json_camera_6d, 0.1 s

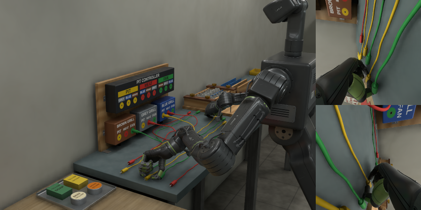R 322 74 2082, 36 52 78, -86 -15 49, 8, tips 17 30 106, 18 64 108, 6 44 74, -10 40 66, -22 39 59. L -41 277 1383, -36 85 -38, 85 13 -51, 9, tips 18 -30 106, 18 -64 108, 7 -44 74, -10 -41 66, -21 -39 60. Base. Camera 653, 0 -96 -28
{"right": {"position": [0.322, 0.074, 2.082], "rotation": [-0.370, 0.843, -0.391, -0.856, -0.147, 0.495], "gripper": 0.008, "thumb": [0.017, 0.030, 0.106], "index": [0.018, 0.064, 0.108], "middle": [0.006, 0.044, 0.074], "ring": [-0.010, 0.040, 0.066], "little": [-0.022, 0.039, 0.059]}, "left": {"position": [-0.041, 0.277, 1.383], "rotation": [0.382, 0.508, 0.772, 0.851, 0.131, -0.508], "gripper": 0.009, "thumb": [0.018, -0.030, 0.106], "index": [0.018, -0.064, 0.108], "middle": [0.007, -0.044, 0.074], "ring": [-0.010, -0.041, 0.066], "little": [-0.021, -0.039, 0.060]}, "base": [0.000, 0.000, 0.000]}

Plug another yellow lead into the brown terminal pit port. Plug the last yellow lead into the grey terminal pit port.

{"right": {"position": [0.322, 0.077, 2.083], "rotation": [-0.367, 0.844, -0.392, -0.856, -0.142, 0.497], "gripper": 0.009, "thumb": [0.018, 0.029, 0.107], "index": [0.017, 0.065, 0.109], "middle": [0.006, 0.044, 0.074], "ring": [-0.010, 0.040, 0.066], "little": [-0.021, 0.039, 0.059]}, "left": {"position": [-0.040, 0.276, 1.383], "rotation": [0.436, 0.515, 0.738, 0.847, 0.044, -0.530], "gripper": 0.009, "thumb": [0.021, -0.029, 0.107], "index": [0.018, -0.063, 0.108], "middle": [0.006, -0.044, 0.074], "ring": [-0.010, -0.041, 0.065], "little": [-0.021, -0.039, 0.059]}, "base": [0.000, 0.000, 0.000]}
